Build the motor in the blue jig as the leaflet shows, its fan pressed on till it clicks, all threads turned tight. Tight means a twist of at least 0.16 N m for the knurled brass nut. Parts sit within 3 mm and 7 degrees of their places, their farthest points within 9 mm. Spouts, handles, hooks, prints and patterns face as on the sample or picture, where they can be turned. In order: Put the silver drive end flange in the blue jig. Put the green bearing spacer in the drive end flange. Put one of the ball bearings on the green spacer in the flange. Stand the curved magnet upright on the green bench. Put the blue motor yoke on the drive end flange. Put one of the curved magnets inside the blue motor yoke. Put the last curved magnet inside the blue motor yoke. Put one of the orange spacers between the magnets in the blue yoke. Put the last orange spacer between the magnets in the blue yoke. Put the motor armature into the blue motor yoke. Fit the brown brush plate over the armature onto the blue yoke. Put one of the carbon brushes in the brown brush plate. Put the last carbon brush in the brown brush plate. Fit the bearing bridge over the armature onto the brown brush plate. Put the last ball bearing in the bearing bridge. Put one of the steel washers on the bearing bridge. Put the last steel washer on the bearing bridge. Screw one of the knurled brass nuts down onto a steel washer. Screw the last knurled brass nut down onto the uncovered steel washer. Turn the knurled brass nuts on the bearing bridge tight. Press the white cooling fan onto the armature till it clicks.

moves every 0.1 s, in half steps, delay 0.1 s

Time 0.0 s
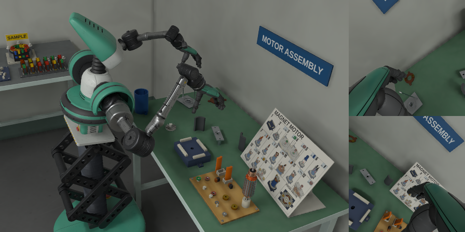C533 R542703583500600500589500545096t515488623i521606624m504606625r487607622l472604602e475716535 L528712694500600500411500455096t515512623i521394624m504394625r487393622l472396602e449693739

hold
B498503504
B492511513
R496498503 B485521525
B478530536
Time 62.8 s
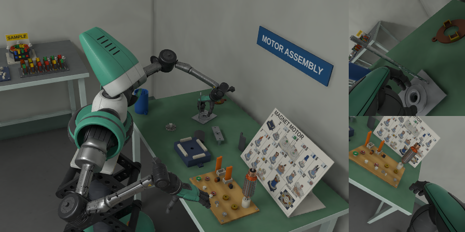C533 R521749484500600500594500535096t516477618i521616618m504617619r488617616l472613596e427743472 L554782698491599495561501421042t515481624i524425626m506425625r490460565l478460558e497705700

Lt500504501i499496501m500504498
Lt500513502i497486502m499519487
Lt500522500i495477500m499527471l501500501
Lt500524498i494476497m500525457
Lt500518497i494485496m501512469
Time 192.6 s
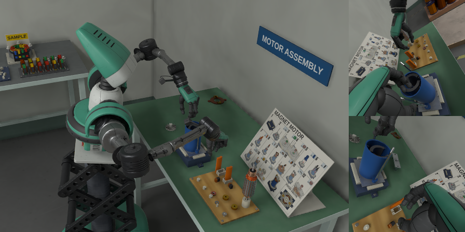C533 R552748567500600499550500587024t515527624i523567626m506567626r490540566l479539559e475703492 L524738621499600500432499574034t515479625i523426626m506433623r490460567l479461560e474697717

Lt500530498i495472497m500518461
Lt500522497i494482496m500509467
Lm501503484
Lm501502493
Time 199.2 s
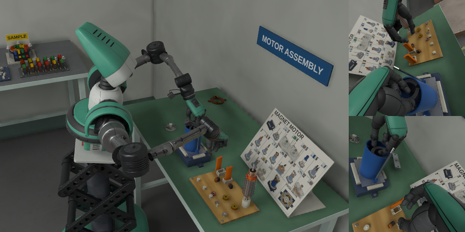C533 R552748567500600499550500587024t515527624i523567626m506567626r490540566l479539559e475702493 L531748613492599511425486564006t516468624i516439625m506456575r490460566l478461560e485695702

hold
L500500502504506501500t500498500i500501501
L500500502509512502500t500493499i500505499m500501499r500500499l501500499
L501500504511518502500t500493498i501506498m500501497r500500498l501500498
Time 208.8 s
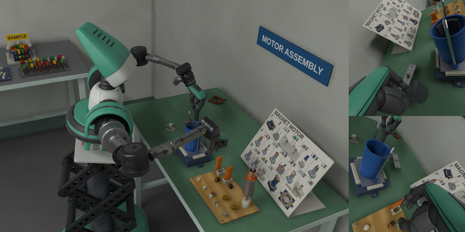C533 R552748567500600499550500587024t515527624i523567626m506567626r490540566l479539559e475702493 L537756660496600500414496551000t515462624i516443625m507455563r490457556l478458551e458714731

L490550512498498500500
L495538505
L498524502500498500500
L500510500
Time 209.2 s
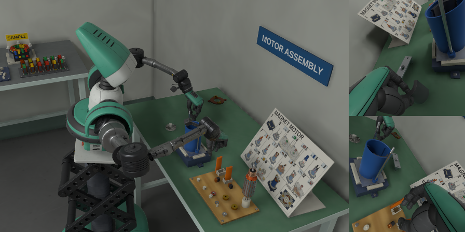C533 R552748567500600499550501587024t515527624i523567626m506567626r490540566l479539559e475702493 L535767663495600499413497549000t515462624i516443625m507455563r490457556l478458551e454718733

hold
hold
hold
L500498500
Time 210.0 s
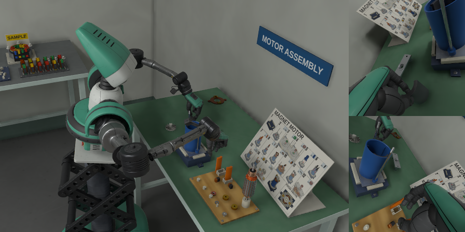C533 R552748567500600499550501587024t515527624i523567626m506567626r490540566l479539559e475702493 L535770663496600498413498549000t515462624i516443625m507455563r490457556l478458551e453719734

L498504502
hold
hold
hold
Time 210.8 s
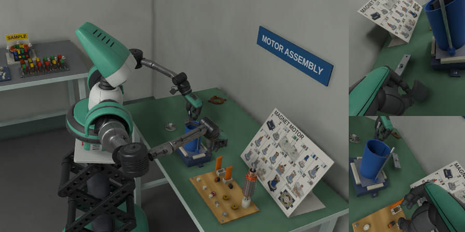C533 R552748567500600499550500587024t515527624i523567626m506567626r490540566l479539559e475702493 L534771663497600496413499549000t516463624i518443626m507455563r490457556l478458551e452719734

Lt500501500i499498500
Lt500502500i500498500
L500500500t500508499i499493499m500501504r500501504l500501501
Lt500507500i499493499l501502505
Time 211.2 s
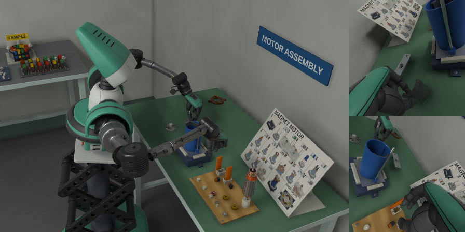C533 R552748567500600499550501587024t515527624i523567626m506567626r490540566l479539559e475702493 L534771663496600496413499549003t515465624i516440626m507455563r490457556l478458551e452719734

Li499495500m500501508r500502507l500501504
Li500499500m500500505l500501503
Li500501500m500499504r500500503l500500502
Lm500500502r500500502
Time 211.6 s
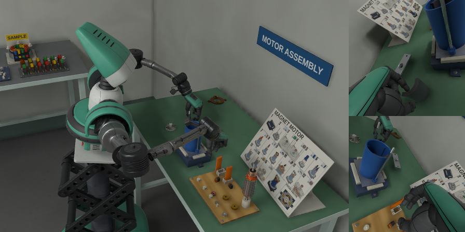C533 R552748567500600499550500587024t515527624i523567626m506567626r490540566l479539559e475702493 L534771663496600496413499549012t515472624i515433625m507457570r490459563l478460555e452719734

Lm500500502r500500502l500500502
Lm499500502
Lm499500502l500500502
L498498498502498498500m500500502r500501501
L497498493504492497500l501500501
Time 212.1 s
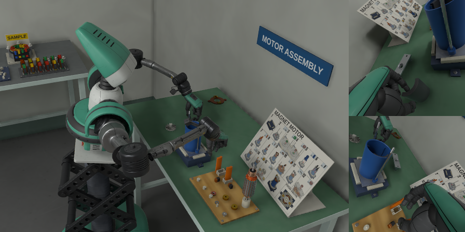C533 R552748567500600499550500587024t515527624i523567626m506567626r490540566l479539559e475702493 L534771663497600496413499549012t515472624i515434625m506456573r490459565l478460559e452719734

L495496487506484497500
L495496483506476497500
L495496483505470495500
L497496486504466497500
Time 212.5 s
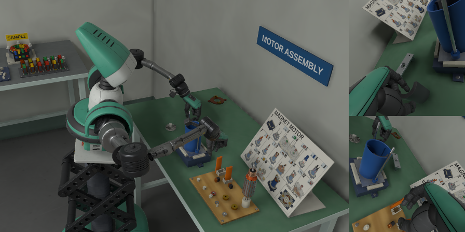C533 R552748567500600499550501587024t515527624i523567626m506567626r490540566l479539559e475702493 L534770661499600499407500536012t515472624i515434625m507456574r490460566l479460559e453719733

L498498490500466500500e522494490
L498498490500468500500
L498500492500468500500
L498500490500466500500
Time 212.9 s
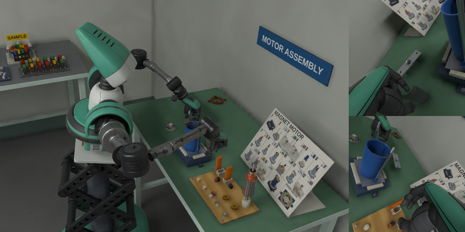C533 R552748567500600499550501587024t515527624i523567626m506567626r490540566l479539559e475702493 L533770658500600500401500512012t515472624i515434625m507456574r490460566l479460559e458718732

L498500492500470500500
L499498494500478500500
L499498496500486500500
L500500498
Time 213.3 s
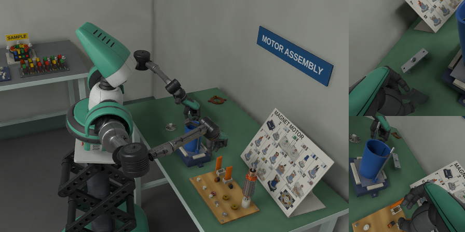C533 R552748567500600499550500587024t515527624i523567626m506567626r490540566l479539559e475702493 L533770657500600500400500492012t515472624i515434625m507456574r490460566l479460559e462719729

hold
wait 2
Lt500495500i500503500
L500500500500502502500
Lt500495500i500504500
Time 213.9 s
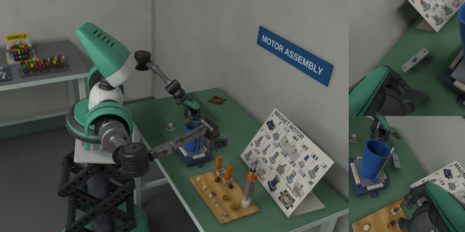C533 R552748567500600499550500587024t515527624i523567626m506567626r490540566l479539559e475702493 L533770657500600500400500491011t515471624i515435625m507456574r490460566l479460559e463719728

Lt500495500i500504500
L500498498i500504500
Lt499495500i500504500
L500500500t499495500i500504500
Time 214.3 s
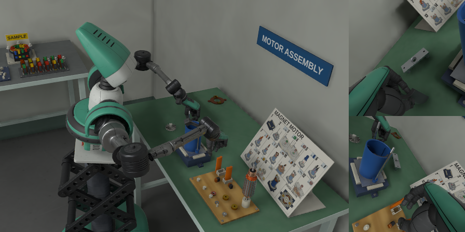C533 R552748567500600499550500587024t515527624i523567626m506567626r490540566l479539559e475702493 L533770657499600500400499492002t516465625i516440625m506456574r490460566l479460559e463719728

Lt500500499i500503500
Lt501489496i502510496m500500499r500499499
Lt503478491i504521491m500500497r500500497l500500498
Lt504469485i506528485
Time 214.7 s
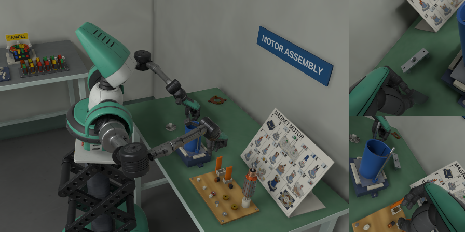C533 R552748567500600499550500587024t515527624i523567626m506567626r490540566l479539559e475702493 L533770657499600500400499492000t515463624i516442625m506456574r490460566l479460559e464719728

L500500500t504470486i505527486m500500497r500500497l501500497
Lm500500497r500500497
Lm500500497r500500497l501500498
Lm500500497r500500497l500500498
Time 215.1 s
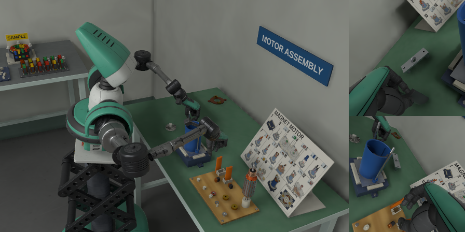C533 R552748567500600499550500587024t515527624i523567626m506567626r490540566l479539559e475702493 L533770657499600500400499492000t515462624i516443625m507456570r490460562l479460556e463719728

hold
L500496502m500500497r500500497l500500498
L500488500
L500476500m500500497r500499498l500499498
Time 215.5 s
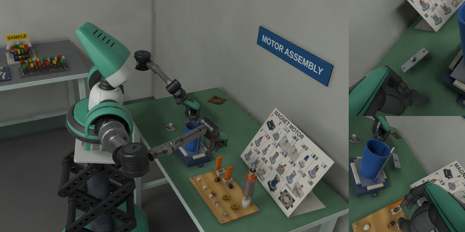C533 R552748567500600499550501587024t515527624i523567626m506567626r490540566l479539559e475702493 L533770657499600500400499492000t515462624i516443625m507456566r491460559l479460553e463719728

L498462498500504500500
L498448500502508500500t505471486m500499498l500499499
L500438500500512500500m500499498r499499499l500499499
L500432500500514500500
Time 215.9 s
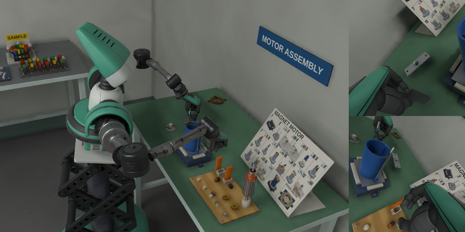C533 R552748567500600499550501587024t515527624i523567626m506567626r490540566l479539559e475702493 L533761657499600501400499496000t515461624i516443625m507455564r491459557l479459552e463716729

L500424500500518500500
L497418496500520500500r500498499
L496416489500520500500
L496420478500520500500e507466493
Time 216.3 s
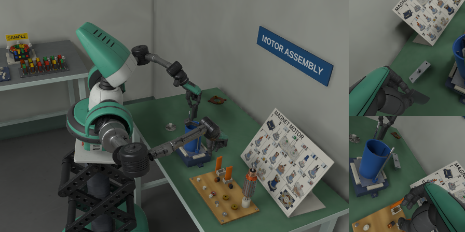C533 R552748567500600499550501587024t515527624i523567626m506567626r490540566l479539559e475702493 L533745656499600501400499509000t515461624i516443625m507455563r490458556l478458551e461711729

L497424472500520500500
L495426464500522500500
L494430458500522500500
L492434451500520500500
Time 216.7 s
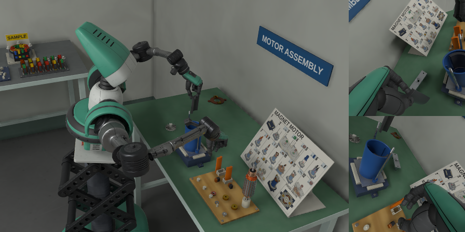C533 R552748567500600499550501587024t515527624i523567626m506567626r490540566l479539559e475702493 L532729650499600501403499525000t515461624i516443625m507455563r490457556l478458551e464705727

L491438445500520500500
L490442441500520500500
L490444441498518500500
L490446441498518500500
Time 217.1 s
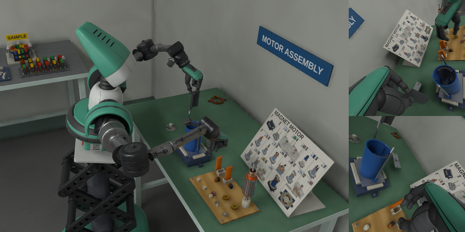C533 R552748567500600499550501587024t515527624i523567626m506567626r490540566l479539559e475702493 L530717638499600501408499539000t515461624i516443625m507455563r490457556l478458551e471699720

L490448441500520500500
L490454441500522500500
L491462443500524500500
L490484451500524500500t506471486
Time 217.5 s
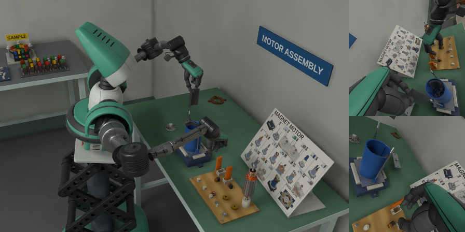C533 R552748567500600499550501587024t515527624i523567626m506567626r490540566l479539559e475702493 L528707625499600501415499553000t515461624i516443625m507455563r490457556l478458551e478693711

L493514465498522498500e510506490
L496540478498522500500
L498552490500520500500
L499556496500516500500
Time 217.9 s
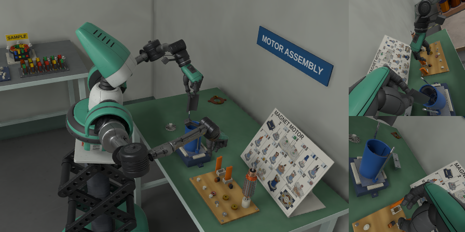C533 R552748567500600499550501587024t515527624i523567626m506567626r490540566l479539559e475703492 L527711618499600501425499566000t515461624i516443625m507455563r490457556l478458551e481694707

L500554498498512500500
L500542500498508500500
L498530500500506498500
L500518500
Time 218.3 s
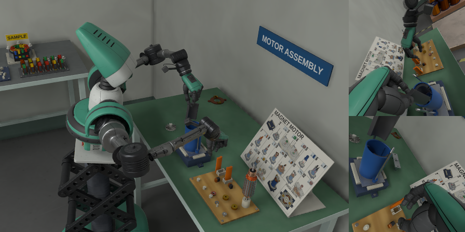C533 R552748567500600499550500587024t515527624i523567626m506567626r490540566l479539559e475703493 L527722618499600500431499572000t515461624i516443625m507455563r490457556l478458551e481701710

L500506500500500500500
hold
hold
L498498500
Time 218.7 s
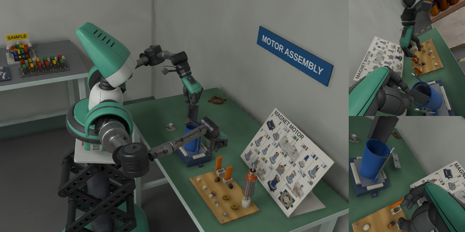C533 R552748567500600499550500587024t515527624i523567626m506567626r490540566l479539559e475702493 L527724618499600500431499573000t515461624i516443625m507455563r490457556l478458551e481702710

hold
L498502500501498496500
L498504500501494494500
L498506502500494492500
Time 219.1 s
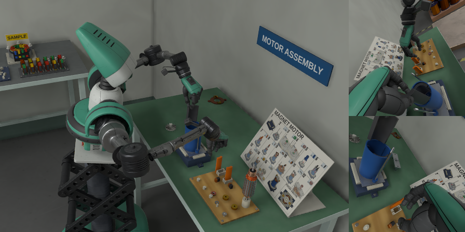C533 R552748567500600499550501587024t515527624i523567626m506567626r490540566l479539559e475702493 L527724618501600501431500572000t515461624i516443625m507455563r490457556l478458551e481702711

L498506502500494492500
hold
hold
hold
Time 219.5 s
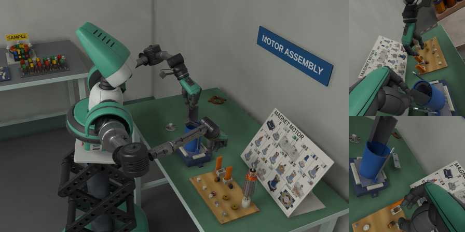C533 R552748567500600499550501587024t515527624i523567626m506567626r490540566l479539559e475702493 L527726618505600501428503570000t515461624i516443625m507455563r490457556l478458551e480703712

hold
hold
hold
L498496498
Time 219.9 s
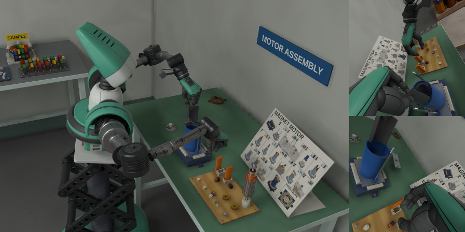C533 R552748567500600499550501587024t515527624i523567626m506567626r490540566l479539559e475702493 L527725618505600501428503570000t515461624i516443625m507455563r490457556l478458551e480703712

hold
hold
hold
L500502500500500498500
